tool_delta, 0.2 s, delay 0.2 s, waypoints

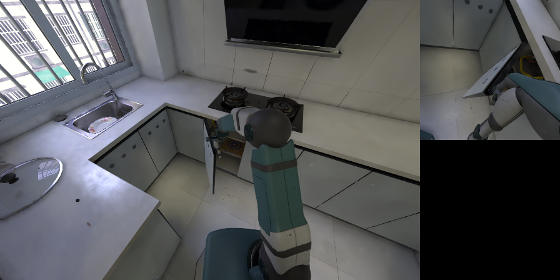R 46 666 538, 9 92 -38, -22 39 89, 84, tips 15 -12 123, 21 42 63, 3 131 121. Base. Head 6 46. Camera 1434, 0 72 70, 100 0 0

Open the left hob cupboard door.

R601513493503492482501t500500500i500500500m500501499 B500500500 E499500
